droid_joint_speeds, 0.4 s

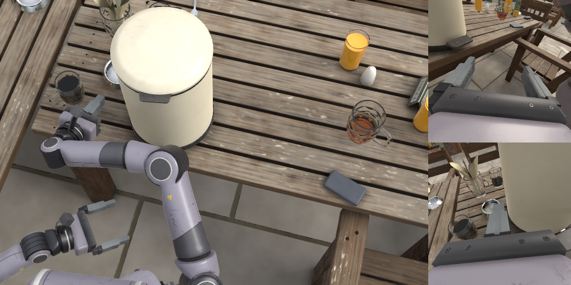R joints 121 15 -121 80 -122 100 109, 606 -261 187, 54 -77 -35, -82 -57 0, 0. L joints 74 19 -77 114 -92 29 -9, 313 -153 109, -11 -96 -27, -99 12 -1, 94. Torso joints 136. Camera -188 -157 1604, 35 -20 -92, -51 -86 -1

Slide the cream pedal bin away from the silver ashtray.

[-0.31, 0.22, -0.07, 0.09, -0.12, -0.24, 0.20, 1.00, 0.00, -0.01, 0.01, -0.02, 0.06, 0.02, -0.05, 0.00, 0.000]
